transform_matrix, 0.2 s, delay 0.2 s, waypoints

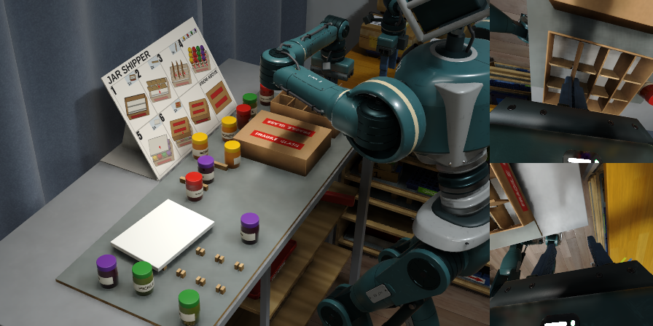R 383 -290 125, 0 0 -100, 26 -96 0, 60. L 430 -89 96, 0 -1 -100, 96 26 0, 2. Base. Camera -685 1322 1120, 59 -57 -58, -70 -72 0
right matrix: 0.964 0.265 0.001 0.383 0.265 -0.964 -0.002 -0.290 0.000 0.002 -1.000 0.125; gripper: 0.060
left matrix: -0.263 0.965 0.000 0.430 0.965 0.263 -0.007 -0.089 -0.007 -0.002 -1.000 0.096; gripper: 0.002
base: 0.000 0.000 0.000

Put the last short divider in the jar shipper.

right matrix: 0.964 0.264 0.007 0.384 0.264 -0.964 -0.006 -0.290 0.005 0.007 -1.000 0.126
left matrix: -0.272 0.962 0.001 0.430 0.962 0.272 -0.007 -0.089 -0.007 -0.001 -1.000 0.075; gripper: 0.000
